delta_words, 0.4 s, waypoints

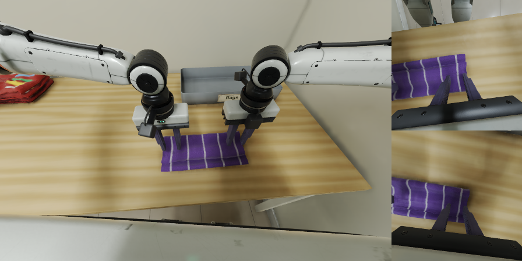R 139 389 250, 0 100 0, 100 0 9, 38. L -83 388 230, 0 100 0, -100 0 -9, 38. Base. Head 3 53. Camera 436, 0 80 61, 100 0 0

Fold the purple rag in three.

R down 7 tipaway 0 L down 7 B500500500 E500499
